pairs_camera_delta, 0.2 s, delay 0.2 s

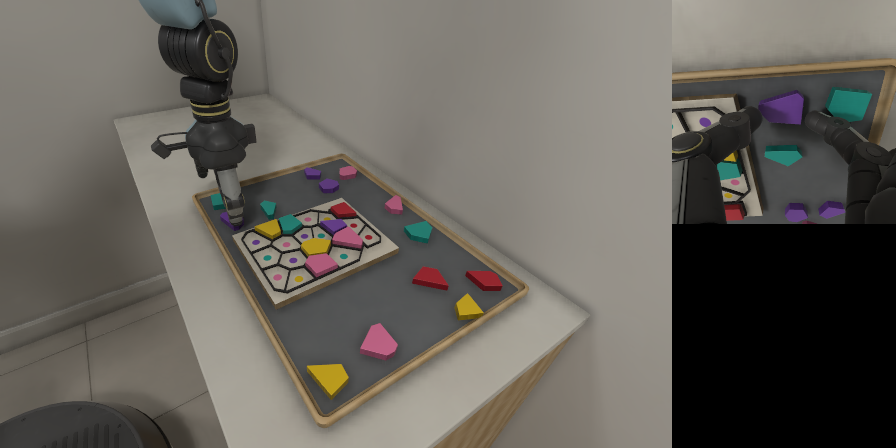R -205 -38 681, -2 79 62, -43 -56 70, 45, tips 0 -35 176, 30 125 157, 0 33 178, -30 125 157. Camera 444, 2 -79 -62

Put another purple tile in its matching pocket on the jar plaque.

position x=+0 y=+8 z=+6 rotation rx=+0.0 ry=+0.0 rz=-0.1 grip=-14 thumb thumb_x=+0 thumb_y=+8 thumb_z=+0 index index_x=+0 index_y=+0 index_z=+0 middle middle_x=+0 middle_y=-8 middle_z=+0 ring ring_x=+0 ring_y=+0 ring_z=+0
